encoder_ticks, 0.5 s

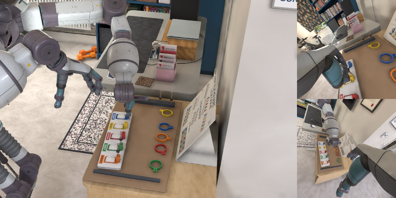R joints 82 91 -29 130 111 -75 -1, 477 -342 523, 0 0 -100, 72 70 0, 119, tips 21 -14 152, 30 130 154, 6 130 155. L joints 118 22 -122 105 -96 104 -1, 611 135 129, 0 12 -99, 10 -99 -12, 0, tips 24 -47 132, 28 -67 135, 9 -56 78. Torso joints 467. Camera 740 -1412 1230, -2 84 -55, 100 4 3
2985,3082,1718,3526,3308,1198,2035,119,21,-14,152,30,130,154,6,130,155,3390,2302,662,3240,953,3227,2040,0,24,-47,132,28,-67,135,9,-56,78,467

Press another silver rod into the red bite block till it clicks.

2984,3084,1716,3527,3308,1203,2034,119,21,-14,152,30,130,154,6,130,155,3382,2208,655,3208,1018,3208,2098,0,25,-51,130,29,-64,133,9,-56,79,468
